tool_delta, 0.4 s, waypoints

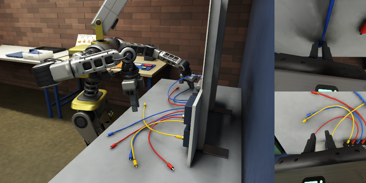R -12 363 753, 13 99 -2, 16 -1 99, 29. L 392 551 1459, 40 87 29, -58 0 82, 12. Base. Camera 569, -1 37 93, 100 1 0

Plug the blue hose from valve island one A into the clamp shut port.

R500500500 L551578391508512519488 B500500500
